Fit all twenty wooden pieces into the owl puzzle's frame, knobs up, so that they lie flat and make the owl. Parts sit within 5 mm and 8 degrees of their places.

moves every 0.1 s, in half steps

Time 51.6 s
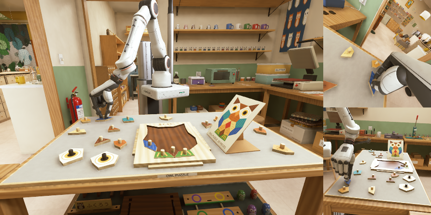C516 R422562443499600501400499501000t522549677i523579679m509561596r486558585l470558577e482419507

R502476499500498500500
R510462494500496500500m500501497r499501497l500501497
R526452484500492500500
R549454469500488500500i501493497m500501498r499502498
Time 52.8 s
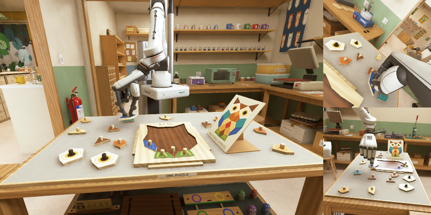C516 R463550415498600500403498474001t522549677i523578678m509563592r485560581l469559574e497418505

R593500440499484498500
R591498442499484498500
R588498441499484498500
R588500441498484497500
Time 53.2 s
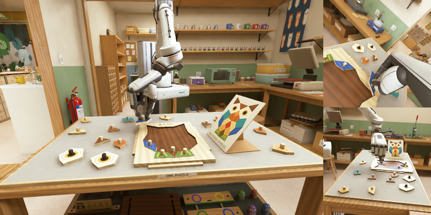C516 R483550401498600500407498463001t522549677i523578678m509563592r485560581l469559574e504422499

R590500440498482497500
R589498443499484498500
R589498443499484498500
R588498441499484498500
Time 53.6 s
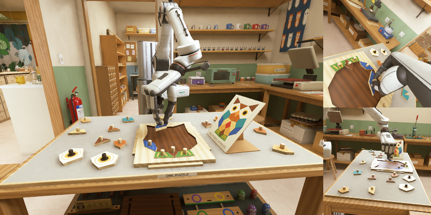C516 R503550388498600500412498452001t522549677i523578678m509563592r485560581l469559574e511428492

R586498442499484498500
R582498447499484498500
R574500452496486498500
R562504459496488498500
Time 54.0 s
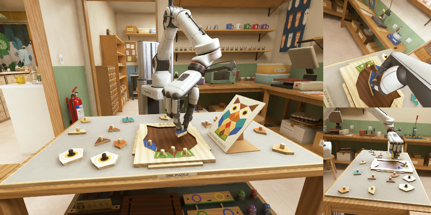C516 R519550378498600500417498444001t522549677i523578678m509563592r485560581l469559574e518435486

R547512469499490498500
R530518479499494498500
R511520491
R500516500
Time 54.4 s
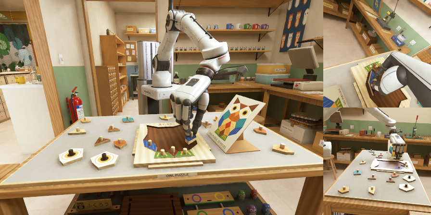C516 R526554372499600500420499440001t522549677i523578678m509563592r485560581l469559574e522441482

R497508502
R498502501497498499500
hold
hold
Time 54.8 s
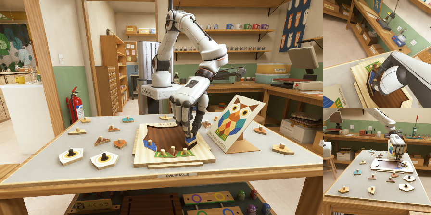C516 R526555372499600499421498439001t522549677i523578678m509563592r485560581l469559574e522441482

hold
hold
R498498504
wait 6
R500504500505500497500
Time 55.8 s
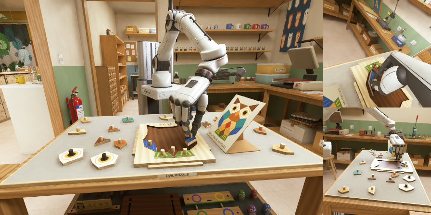C516 R526555373499600499421498439001t522549677i523578678m509563592r485560581l469559574e521440482

R501510502507500493500
R501512502506500494500
R499508503
R498508501
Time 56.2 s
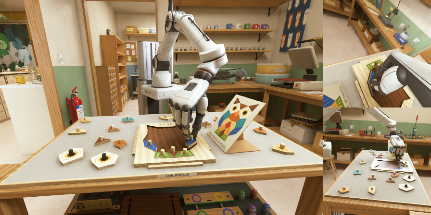C516 R526558373502600503421504439001t522549677i523578678m509563592r485560581l469559574e521442481

R498508501
R503506501
R503504501
R503504501
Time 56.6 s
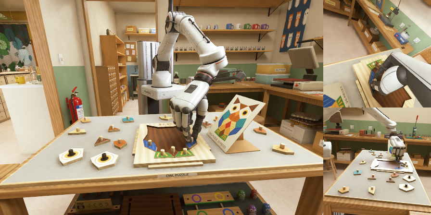C516 R527560372502600503421503439001t522549677i523578678m509563592r485560581l469559574e521443480

hold
R501500502
R501500502
hold
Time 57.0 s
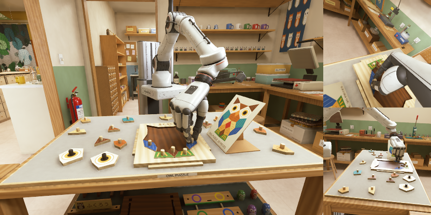C516 R527560372502600503421503439001t522549677i523578678m509563592r485560581l469559574e521443480

hold
hold
Rt500504499i500497499
R499500503t499500500i500499500
Rt500499500i500501500
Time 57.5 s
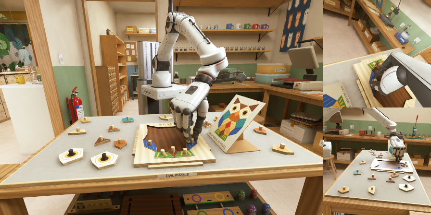C516 R527560372502600503421503439001t521549677i523579679m509563592r485560581l469559574e522444480

Rt500498500i500501500
R498498501t501498500i500502500
R498494501t500497500i499503500
R501482502500498500500t500493500i498512499m500498504r500498503l500499502
R507464500500496500500t500488500i498516500m500497506r500498506l500500505
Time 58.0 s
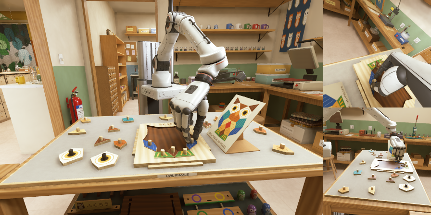C516 R527560372502600503421503439006t521545677i522581678m509563592r485560581l469559574e521443480

R520446497501488502500t500488500i499516500m500499510r500499505l501498507
R534432493502480503500t500494500r500500503l500499504
R546420490505472504500m499502505r500500503l500500502
R556412489506468506500m499501503r500500503l500500502
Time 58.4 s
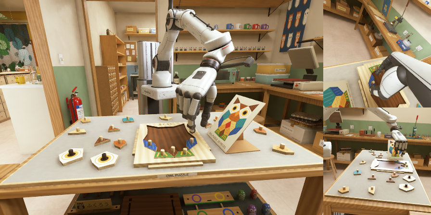C516 R534546371500600505430503428026t521533677i521599678m509561603r486558588l469557580e522439484

R563410487504462507500m500500503r500500503l501500502
R570416487504458507500m500500502r500500503
R576424486503454508500r500500503l501499502
R586432487503450508500
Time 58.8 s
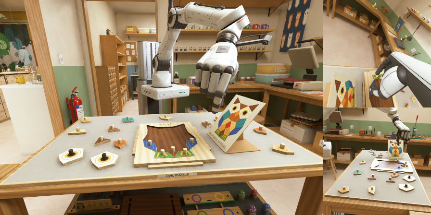C516 R548528368491599507456502410026t521533677i521600678m509561605r486558592l469557583e525436487

R593442487503446508500r500499502
R598452487501442509500l501499501
R602464486499438510500
R603472488497436511500
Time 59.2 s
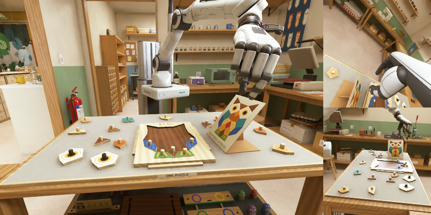C516 R569517364481598502497502400026t521533677i521600678m509561605r486557594l470555585e531439487

R605486491496436509500
R605502494495436508500
R594534503494442506500
R576562509493456504500
